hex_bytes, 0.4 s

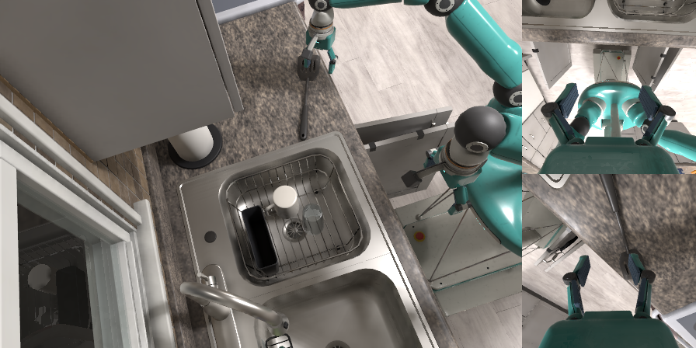R 43 1010 835, -4 99 -12, -91 1 42, 64. L 265 834 346, 0 100 0, -28 0 96, 96. Camera 1138, -12 89 43, 99 13 0

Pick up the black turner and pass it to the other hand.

8819CFA2E83B858521555800800800800800800000
